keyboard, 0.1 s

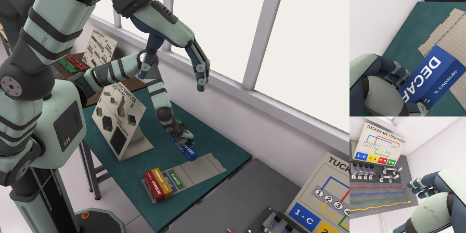R 4 167 343, 0 100 0, 99 0 -14, 81, tips 13 -10 103, 18 89 104, 3 90 105, -11 90 102. L 97 752 788, 1 100 -1, -84 0 -53, 30, tips 14 -15 105, 18 -58 105, 3 -58 105, -10 -58 102. Base. Camera 1689, 3 59 81, 100 -6 0

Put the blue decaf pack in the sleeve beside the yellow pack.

L> a9 s22 x15
